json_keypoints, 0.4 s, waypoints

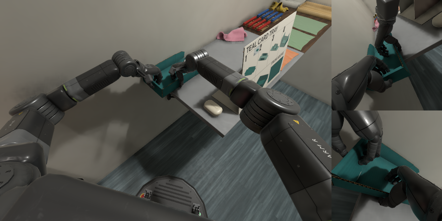R 639 102 816, 2 2 -100, 73 68 2, 56, tips 14 8 124, 21 77 125, 4 81 125, -13 77 122, -27 80 109. L 559 197 846, 8 -4 -100, -87 48 -9, 22, tips 16 -30 123, 21 -66 125, 4 -68 125, -12 -68 121, -27 -65 110. Base. Head 14 52. Camera 96 19 1336, 54 15 -83, 24 -97 -2
{"right": {"points": [637.2, 99.9, 936.1, 611.2, 76.3, 815.2, 667.0, 128.1, 817.1], "thumb": [14.4, 7.6, 124.0], "index": [21.1, 76.9, 124.8], "middle": [3.8, 80.8, 124.7], "ring": [-12.9, 77.2, 121.6], "little": [-27.3, 79.6, 109.2]}, "left": {"points": [549.0, 202.4, 965.1, 540.9, 207.3, 843.7, 577.4, 187.1, 847.7], "thumb": [15.6, -30.0, 123.4], "index": [21.1, -66.0, 125.2], "middle": [4.3, -68.0, 125.0], "ring": [-12.3, -67.7, 121.5], "little": [-27.3, -65.2, 109.5]}, "base": [0.0, 0.0, 0.000], "head": [0.245, 0.909]}

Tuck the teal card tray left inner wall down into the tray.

{"right": {"points": [637.5, 100.1, 927.5, 609.5, 74.4, 807.3, 666.2, 126.8, 807.7], "thumb": [15.2, 9.2, 124.1], "index": [21.1, 81.0, 125.5], "middle": [3.8, 81.8, 124.7], "ring": [-12.9, 77.0, 121.5], "little": [-27.4, 79.4, 109.2]}, "left": {"points": [545.2, 206.8, 959.8, 546.2, 206.4, 839.2, 566.2, 195.4, 841.6], "thumb": [15.7, -35.9, 122.4], "index": [20.1, -60.3, 124.2], "middle": [4.3, -64.5, 124.0], "ring": [-12.4, -66.1, 120.6], "little": [-27.3, -62.9, 109.5]}, "base": [-0.1, 0.0, 0.001]}
